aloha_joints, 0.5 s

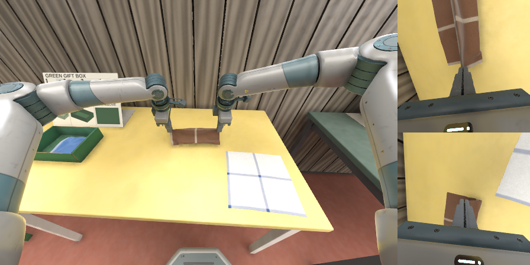R joints 112 26 -115 104 -91 67 -13, 654 -106 72, 28 -1 -96, -96 -1 -28, 2. L joints 97 34 -94 106 80 -84 -16, 651 145 72, 28 1 -96, -96 -1 -28, 2. Torso joints 553. Base. Head 0 41. Camera 140 0 506, 75 0 -66, 0 -100 0
[1.690, 0.597, -1.641, 1.858, 1.392, -1.462, -0.287, 0.02, 1.954, 0.449, -2.013, 1.818, -1.582, 1.167, -0.228, 0.02, 0.553, 0.000, 0.000, 0.000, -0.002, 0.722]

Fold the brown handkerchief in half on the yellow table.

[1.652, 0.609, -1.703, 1.919, 1.124, -1.364, -0.180, 0.03, 1.914, 0.444, -2.069, 1.879, -1.894, 1.091, -0.031, 0.03, 0.553, 0.000, 0.000, 0.000, -0.005, 0.722]
